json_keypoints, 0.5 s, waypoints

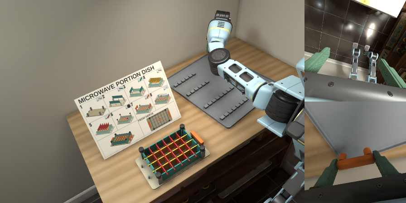R -196 -828 97, -3 -21 -98, 99 -14 0, 77. L 386 193 248, 0 0 -100, 0 -100 0, 110. Base. Camera 736 -4 905, -35 -62 -70, -80 59 -13
{"right": {"points": [-192.8, -803.5, 213.9, -244.0, -821.5, 96.3, -147.8, -835.5, 96.7]}, "left": {"points": [386.0, 193.1, 367.8, 386.0, 127.9, 247.9, 386.1, 257.9, 247.7]}, "base": [0.0, 0.0, 0.000]}

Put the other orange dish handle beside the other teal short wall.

{"right": {"points": [-35.8, -704.1, 235.7, -72.9, -737.4, 118.2, 12.5, -719.3, 118.5]}, "left": {"points": [386.8, 193.2, 367.5, 386.7, 127.9, 247.6, 386.7, 257.9, 247.4]}, "base": [0.1, 0.1, 0.000]}
